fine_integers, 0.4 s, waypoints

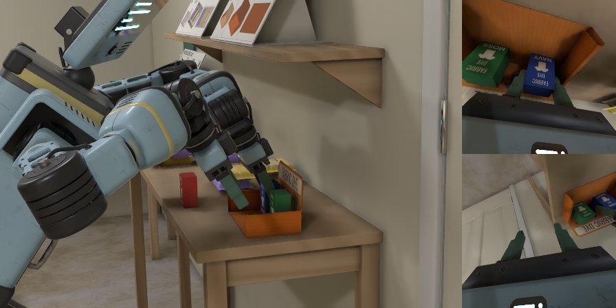R 414 -333 129, 52 16 -84, 4 98 21, 60. L 551 -68 54, 42 -2 -91, 4 100 0, 49. Base. Camera 116 -1609 461, 22 96 -20, 97 -23 -3
41376,-33281,12903,1345,25856,2559,6000,55053,-6773,5445,597,27027,-172,4919,0,0,0

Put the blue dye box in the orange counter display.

41373,-33278,12918,1345,25856,2559,6000,55053,-6773,5446,592,27028,-171,7061,2,1,2
